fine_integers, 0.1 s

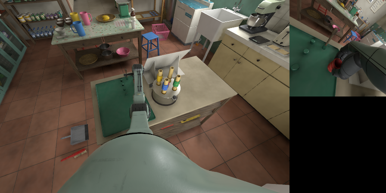R 844 -49 838, 0 0 -100, 100 -4 0, 34, tips 20 28 149, 31 82 150, 8 81 150, -13 48 73. Base. Head -9 54. Camera 103 -12 1584, 58 -10 -81, -16 -99 0
84437,-4852,83806,22677,21736,-45,3447,2001,2826,14852,3063,8245,15001,753,8121,14980,-1336,4826,7343,0,0,0,-1636,9420

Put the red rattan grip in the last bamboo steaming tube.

84445,-4855,87091,22676,21738,-46,1875,2106,4978,14334,2973,6969,14697,794,6959,14563,-1336,4926,7043,5,-1,-1,-1625,9420
